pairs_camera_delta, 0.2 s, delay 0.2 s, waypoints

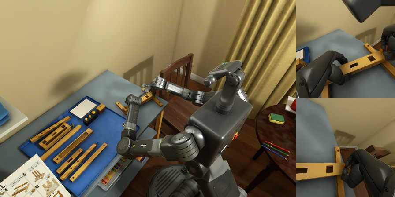R 33 -39 1559, -6 68 73, -16 -73 66, 2, tips 18 34 106, 19 56 108, 6 45 63, -10 43 56, -22 42 51. L -85 35 1490, 26 44 86, 64 59 -49, 30, tips 16 -24 124, 24 -69 125, 7 -69 125, -10 -43 56, -22 -41 51. Base. Camera 1137, 7 -69 -72

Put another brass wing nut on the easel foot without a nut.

R: position x=+0 y=+3 z=+4 rotation rx=-0.9 ry=+0.4 rz=+0.2 grip=-2 thumb thumb_x=+0 thumb_y=+4 thumb_z=-2 index index_x=+1 index_y=-6 index_z=-3 middle middle_x=+0 middle_y=+0 middle_z=+0 ring ring_x=+0 ring_y=+0 ring_z=+0 little little_x=+0 little_y=+0 little_z=+0 | L: position x=+0 y=+6 z=+5 rotation rx=-0.6 ry=-0.1 rz=+0.0 grip=-14 thumb thumb_x=+2 thumb_y=-33 thumb_z=-12 index index_x=-3 index_y=+17 index_z=-5 middle middle_x=-1 middle_y=+16 middle_z=-6 ring ring_x=+0 ring_y=+0 ring_z=+0 little little_x=+1 little_y=+2 little_z=+2 | base forward=+0 left=+1 turn_left=+0.0
